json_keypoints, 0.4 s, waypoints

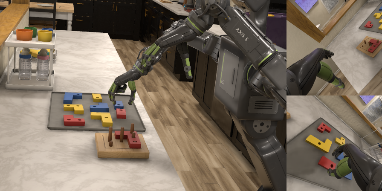R 432 -279 987, 0 0 -100, 100 -7 0, 49, tips 15 15 124, 24 79 125, 6 79 126, -10 40 66, -21 39 60. L 402 346 1265, 0 0 -100, -96 29 0, 96, tips 15 12 123, 21 -106 124, 4 -106 125, -13 -107 122, -28 -104 102. Base. Camera 687 1575 1555, -17 -95 -28, -98 15 9
{"right": {"points": [432.0, -279.4, 1106.7, 398.1, -276.6, 986.6, 466.7, -281.5, 986.8], "thumb": [14.7, 15.2, 124.4], "index": [23.7, 78.8, 125.4], "middle": [6.5, 79.1, 125.6], "ring": [-9.9, 40.1, 65.8], "little": [-21.0, 38.9, 60.0]}, "left": {"points": [402.0, 346.4, 1385.5, 346.7, 362.9, 1265.3, 457.6, 328.9, 1265.6], "thumb": [15.1, 12.0, 123.1], "index": [21.1, -105.6, 124.2], "middle": [4.0, -106.2, 125.3], "ring": [-12.5, -106.9, 121.5], "little": [-28.1, -104.4, 102.2]}, "base": [0.0, 0.0, 0.000]}

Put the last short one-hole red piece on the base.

{"right": {"points": [432.1, -280.4, 1064.2, 399.7, -278.1, 943.6, 468.4, -283.2, 944.7], "thumb": [14.8, 15.0, 124.4], "index": [23.7, 79.0, 125.4], "middle": [6.5, 79.1, 125.5], "ring": [-10.0, 40.3, 65.7], "little": [-20.7, 38.8, 59.9]}, "left": {"points": [402.4, 347.5, 1384.8, 347.0, 363.9, 1264.7, 457.9, 329.9, 1265.0]}, "base": [0.2, 0.1, 0.000]}
